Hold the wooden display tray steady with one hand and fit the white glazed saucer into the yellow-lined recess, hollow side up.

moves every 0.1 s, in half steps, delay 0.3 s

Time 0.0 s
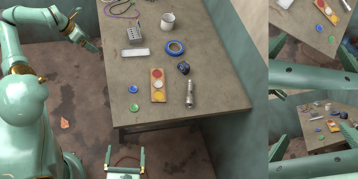C558 R506724323507508599600494494110e468773234 L464716441562578509544474414110e367701459

hold
R500506500e501494483 L500506500
R502522501e502492460 L502522501e485488485
R502538501499500502500e503498449 L502538501e476484474
R501544498e503504453 L501542498e479492473
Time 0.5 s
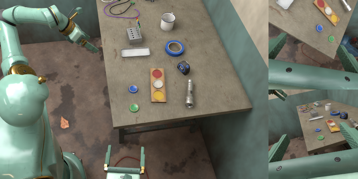C558 R506725323507508599600494494110e468772233 L464717441562578509544474414110e367701459

R498538499e505506459 L500536500e484504476
R496522498e506496466 L496522500e487502479
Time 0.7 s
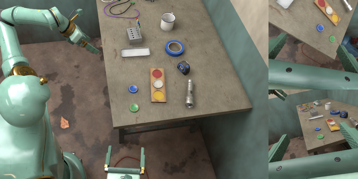C558 R507729324507509599600495493110e468772227 L464721441562578509544474414110e364699457

R496506498501500498500e502486475 Le489496486
Re499488488
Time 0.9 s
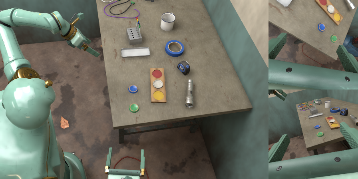C558 R507734324507509599600495493110e468772223 L465725441562578509544474414110e363700454

hold
R500500500
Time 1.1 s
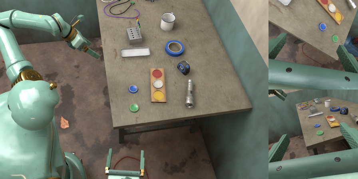C558 R507735323507509599600494493110e469771220 L464726441562578509544474414110e361699453

hold
R500500504 L501500498500502500494
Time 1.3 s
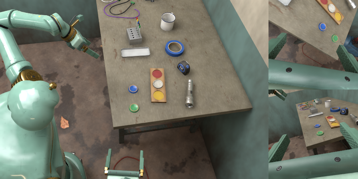C558 R506734323507509599600494493110e469770220 L464726441562578509544474414110e361699452

R508502517 L503502497497506501500
R519504537496498500500 L514506498493512501493
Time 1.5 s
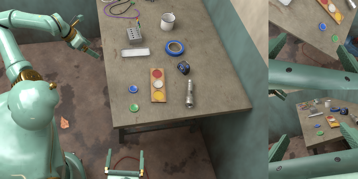C558 R506734323507509599600494493110e469770220 L464726441562578508544474414110e361699452

R533508565491498500500 L536516494489524500500
R541510581491500500500 L552522492487530499493
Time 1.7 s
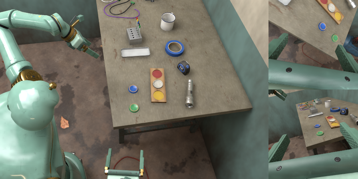C558 R507735325507509599600494493110e470770220 L464726441562578507542474413104e362700453

R538510573491500500500 L558524493489526500500
R528508556493500501500 L556522492494518499500
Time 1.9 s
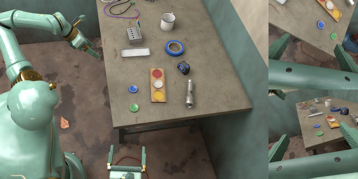C558 R510736331506512599600494495110e478768224 L468728440562578499535471411097e365703456

R526508551493500501500 L554520491495516498494e612636538
R534514567491500500500 L570528494495516496500e617616517
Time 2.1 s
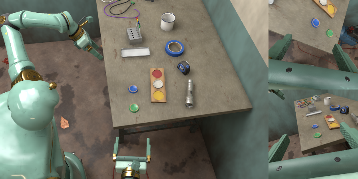C558 R515737340506515599600494495110e487768230 L474731439561578489526467409090e374711462

R540516583489500500500 L589532491498518495493
R545520592487500501500 L600540487500518496500
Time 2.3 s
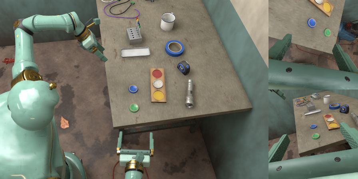C558 R518738345506517598600495495110e491768235 L480733438561578483520464409084e386726466

R545522592486500502500 L600540487502516496494
R543524591486500502500 L596540490504514495500
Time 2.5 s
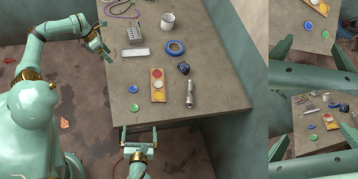C558 R522740354505521598600495496110e497767244 L489736438561576478513463408077e399736466

R544528589487500501500 L595542492507512494496
R544532589485500500500 L597546493510508493500
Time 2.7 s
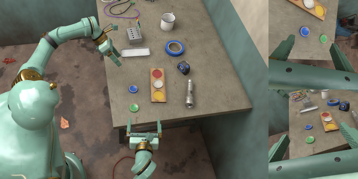C558 R528742364504526596600496497110e503766254 L500741436560576474507463407071e411742464

R541536590482500501500 L595548492510506491500
R538542587481500503500 L592550495514506493500
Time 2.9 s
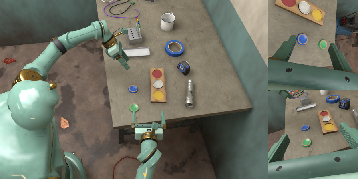C558 R533746373504531595600496497110e507763263 L511746435559576473501465406067e421747461

R537548584479500502500 L591552496516504494500
R534558581478500501500 L589558497521502492500
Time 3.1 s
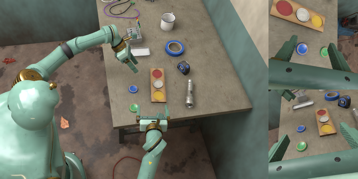C558 R538750383503537593600497498110e510760273 L521751434560575473498468405067e429751456

R530566576476500500500 L583564500526500492500
R523570562476500500500 L567562501529498493500e540530454
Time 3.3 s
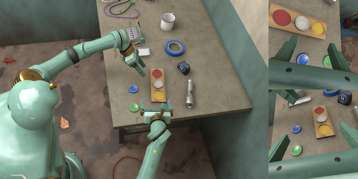C558 R542755392502544590600498499110e511756282 L531757433561576476495474404067e437754451

R515568546478500501500 L549554504529496493500
R506554527482500501500 L528540506523494493500
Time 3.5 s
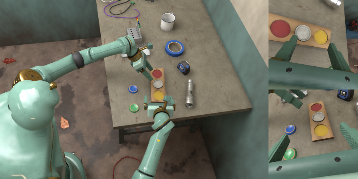C558 R545762400501551586600499500110e511752292 L540764433562576482493482402067e443757446

R500538515488500501500 L511524505515496496500
R499518506 L502510505508498497500
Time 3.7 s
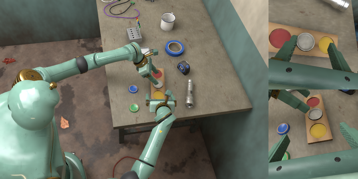C558 R548770405500558581600499500110e510750300 L546770433564577490494492400067e446759442

R499506502498500499500 L499502502
hold
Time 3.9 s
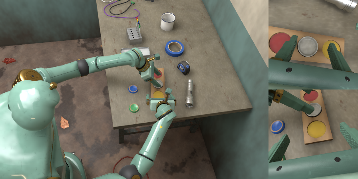C558 R548774407500562579600500501110e509748304 L548773434565576496495498400067e446761441

hold
hold
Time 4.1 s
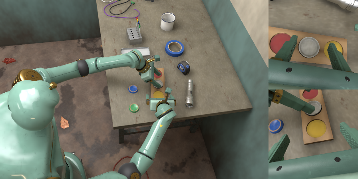C558 R548775407500562578600500501110e509748304 L548774434566575497495499400067e446761441

hold
hold
hold
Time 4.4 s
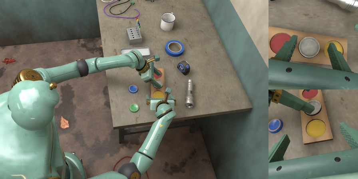C558 R548775407500563578600500501110e509748304 L548774434566575497496500400067e446761441

hold
R499508502500500500496 L500504500
R502520505500500500493 L501512503
R503530508 L503520503
R503536508500502500497 L503524503
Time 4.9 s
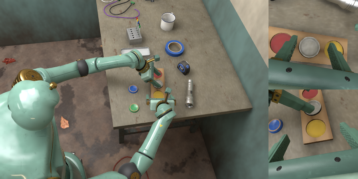C558 R548775407500563578600500501109e509748305 L548774434566575497496500400067e446761441

R500532504 L502520501
R500524500500502500496 L500514500
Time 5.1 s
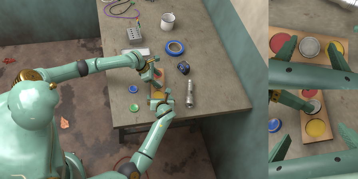C558 R548778408500563578600500501103e508749306 L548776434566575497496500400067e445762440

R500516500 L500510500
R500510500 L500508500500498500500
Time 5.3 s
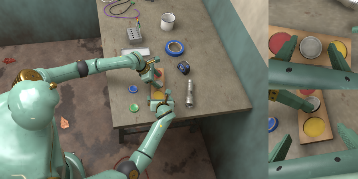C558 R549782409500563578600500500100e507751307 L548779435565576497496499400067e445763440

hold
hold
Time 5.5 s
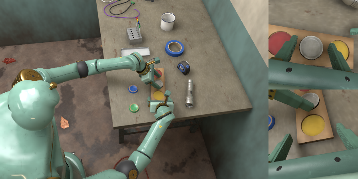C558 R549785409501563578600500499096e506751307 L549780435566575497495500400067e445763440

hold
R498498499500500500474
